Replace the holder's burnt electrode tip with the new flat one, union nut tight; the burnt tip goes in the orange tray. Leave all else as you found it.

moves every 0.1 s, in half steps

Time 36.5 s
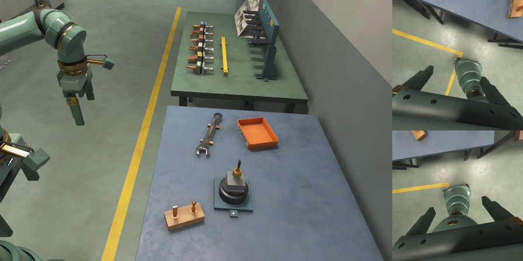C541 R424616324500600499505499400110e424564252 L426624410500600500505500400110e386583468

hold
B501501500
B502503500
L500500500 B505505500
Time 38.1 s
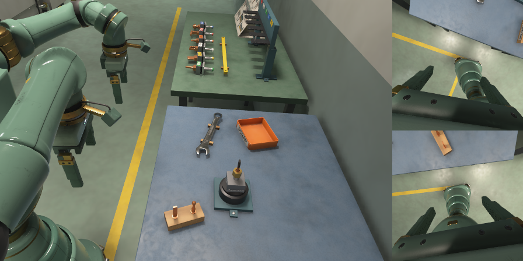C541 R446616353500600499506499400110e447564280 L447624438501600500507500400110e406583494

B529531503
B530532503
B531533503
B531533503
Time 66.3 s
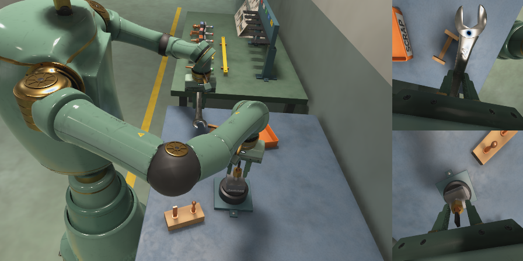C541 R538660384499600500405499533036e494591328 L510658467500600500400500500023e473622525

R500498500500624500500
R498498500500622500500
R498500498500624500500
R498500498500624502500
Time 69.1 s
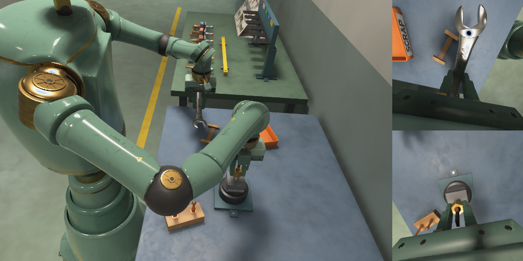C541 R538660384499600500600501509023e492605328 L510658467500600500400500500023e473622525

R498498500499378496500
R498496500499380496500
R498496500499380496500
R498496500499378496500
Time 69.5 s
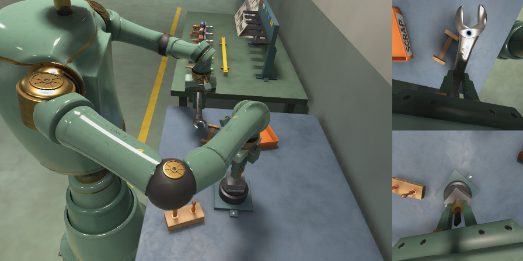C541 R538660384499600500557501582023e493599328 L510658467500600500400500500023e473622525

R498496500501380496500
R498496500501378496500
R498496500501378496500
R498496500502380498500
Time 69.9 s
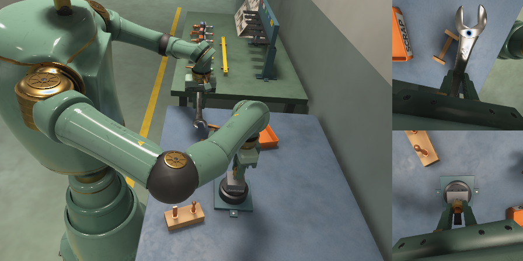C541 R538660384499600500473500596023e494595328 L510658467500600500400500500023e473622525

R498496500502380498500
R498496500502380498500
R498496500502380498500
R498494500502380498500
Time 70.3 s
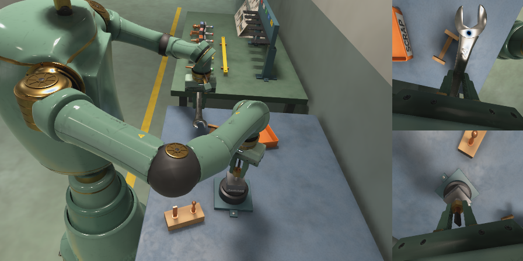C541 R538660384499600500409499542023e494591328 L510658467500600500400500500023e473622525

R498494500502378498500
R498494500502380498500
R498494500502378498500
R498494500501378496500
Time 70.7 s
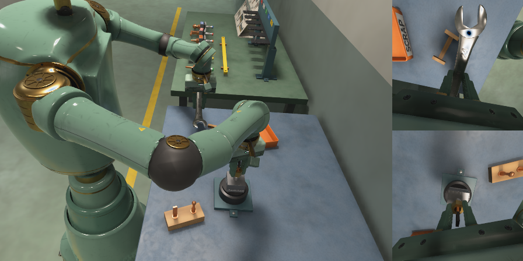C541 R538660384499600500410499457023e495587329 L510658467500600500400500500023e473622525

R498494500501378496500
R498494500499378496500
R498494500499380496500
R498494500499380496500
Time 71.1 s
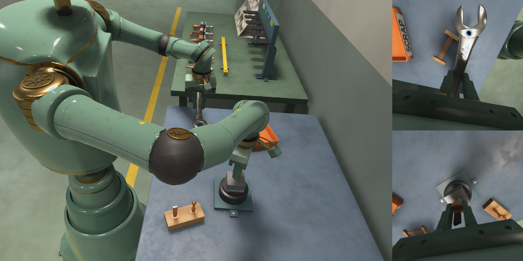C541 R538660384499600500475500403023e495583329 L510658467500600500400500500023e473622525

R498494500500404498500
R498494500502452498500
R498498500500488500500
hold
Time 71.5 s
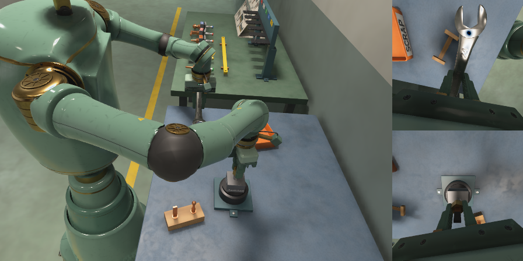C541 R538659384500600500518500402023e495582329 L510658467500600500400500500023e473622525

R500498500500500500500
hold
R498498500
R498484500
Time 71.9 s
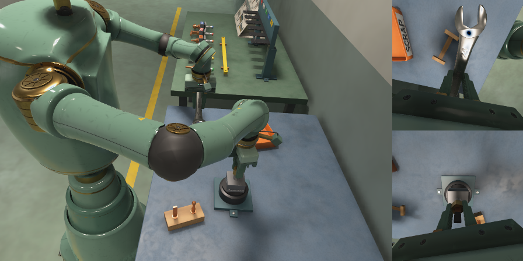C541 R538659384500600500519500402023e495582329 L510658467500600500400500500023e473622525

R498460500
R498438500
R498426500
R498422498
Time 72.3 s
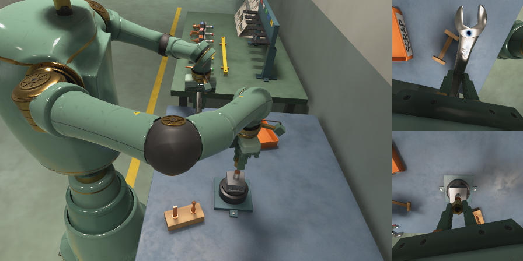C541 R538648384500600500518500402023e494576329 L510658467500600500400500500023e473622525

R497424496
R498450478500516500500
R503496447500542500500
R507538422500560502500
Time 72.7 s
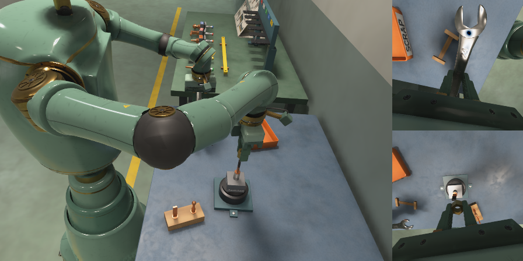C541 R538638379501600500505500400023e491572325 L510658467500600500400500500023e473622525

R507560413500566502500
R508568417500564500500
R507574422500560500500
R506580432500552500500
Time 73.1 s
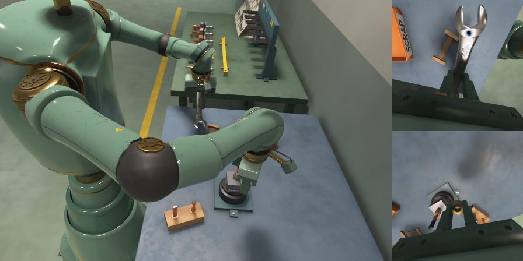C541 R540652362499600501460500408023e486580316 L510658467500600500400500500023e473622525

R505588444500542498500
R503582459500532498500
R501570473500522500500
R501556484500512500500
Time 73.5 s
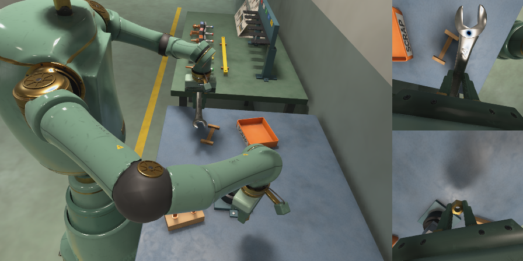C541 R540670352500600500438500421023e484589314 L510658467500600500400500500023e473622525

R501550492500508498500
R501548494
R499546496500502500500
R499544496500502500500
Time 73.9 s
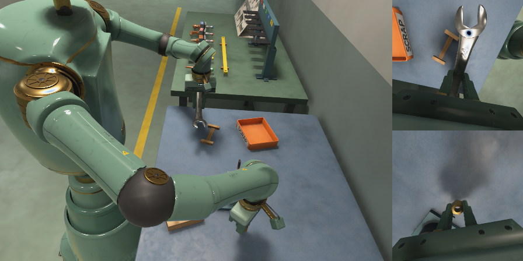C541 R541680351500600500435500424023e485594316 L510658467500600500400500500023e473622525

R500538498
R498528500
R498512500
R498504500500500500519
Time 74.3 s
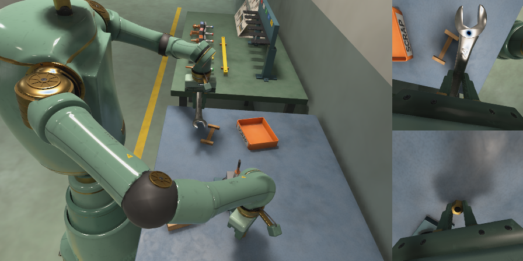C541 R541686351500600500435500424023e486597317 L510658467500600500400500500023e473622525

hold
hold
hold
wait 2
R500466500
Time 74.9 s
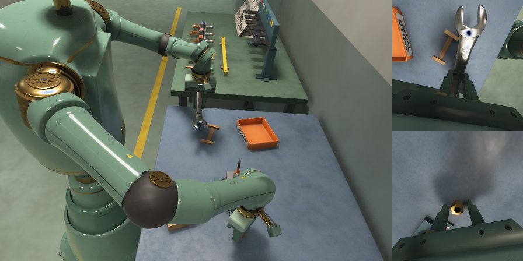C541 R541687351500600500435500424042e486597317 L510658467500600500400500500023e473622525

R498434502500502500500
R497408509500506500500
R495402517500512500500
R495400529500524500500
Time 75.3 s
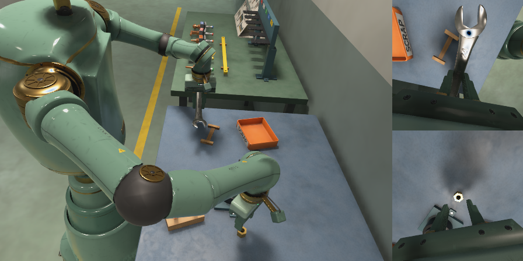C541 R540670352500600500432500427042e484589314 L510658467500600500400500500023e473622525

R495404543500536502500
R494412560500546502500
R492420572500554502488
R490430581500562502500
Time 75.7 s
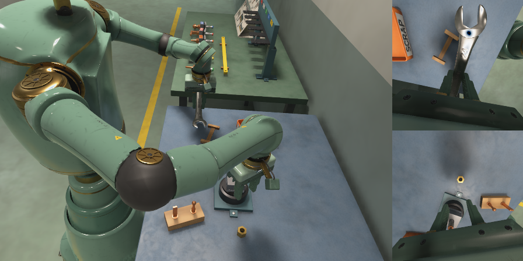C541 R540652364500600500412500452030e486582317 L510658467500600500400500500023e473622525

R490440585500566502500
R490450585500566502500
R492466581500562500500
R495508552500540500500
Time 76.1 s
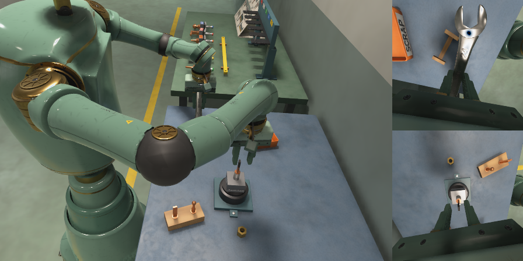C541 R538642381500600500400500497030e493579326 L510658467500600500400500500023e473622525

R497546521502518500500
R498556502
R500544498
R498524500
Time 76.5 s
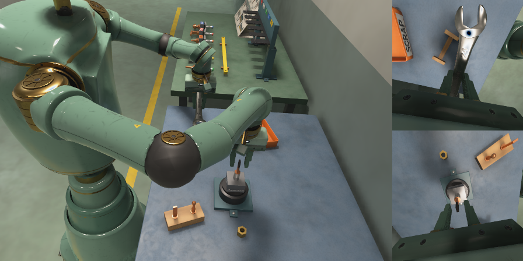C541 R538651384500600500400500505030e494584327 L510658467500600500400500500023e473622525

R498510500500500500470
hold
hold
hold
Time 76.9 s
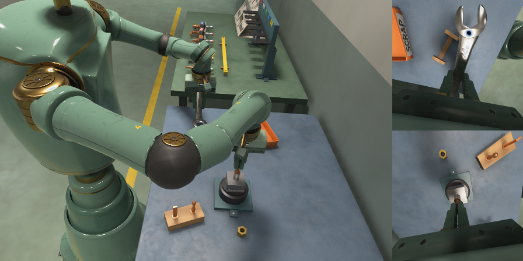C541 R538652384500600500400500505004e494585327 L510658467500600500400500500023e473622525

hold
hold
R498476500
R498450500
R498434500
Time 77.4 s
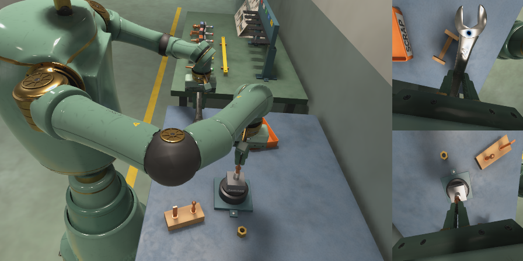C541 R538646384500600500400500505005e494582327 L510658467500600500400500500023e473622525

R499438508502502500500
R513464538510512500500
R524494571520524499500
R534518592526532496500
